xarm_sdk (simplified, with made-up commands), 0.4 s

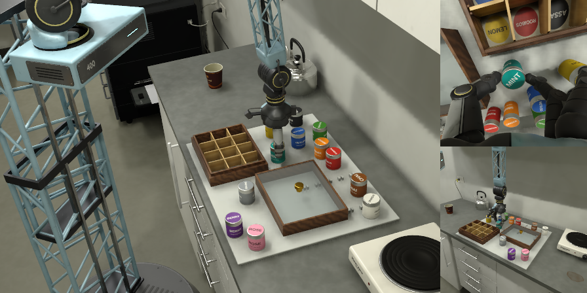R 497 391 72, -2 3 -100, -41 91 4, 47, tips 0 -37 176, 30 124 157, 0 33 178, -30 125 157. Base. Camera 1079 -1110 1204, -39 72 -57, 91 41 -10
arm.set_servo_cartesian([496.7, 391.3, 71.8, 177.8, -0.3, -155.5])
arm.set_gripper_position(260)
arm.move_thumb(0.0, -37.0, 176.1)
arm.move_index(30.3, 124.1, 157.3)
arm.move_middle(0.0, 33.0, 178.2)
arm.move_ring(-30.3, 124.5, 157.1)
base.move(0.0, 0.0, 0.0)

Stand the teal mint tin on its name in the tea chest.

arm.set_servo_cartesian([496.6, 391.1, 90.8, 177.8, -0.3, -155.6])
arm.set_gripper_position(164)
arm.move_thumb(0.0, -20.3, 171.9)
arm.move_index(30.3, 111.3, 167.3)
arm.move_middle(0.0, 10.4, 171.0)
arm.move_ring(-30.3, 112.2, 166.9)
